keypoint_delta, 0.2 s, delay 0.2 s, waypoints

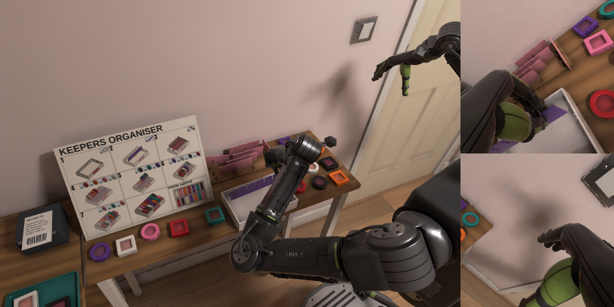R 540 543 910, 0 100 0, -54 0 84, 96, tips 15 -12 123, 21 106 124, 4 106 125, -13 107 122, -28 104 102. L 157 716 666, -1 100 0, 41 0 -91, 0, tips 15 -39 124, 24 -53 125, 6 -53 125, -10 -42 56, -22 -41 51. Base. Camera 1621, 0 69 73, 100 1 0

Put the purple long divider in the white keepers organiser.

R500500500499500500499500500 L499512501501499499502499499t502489497i499505498m499505497r501501501l501500500 B500499500
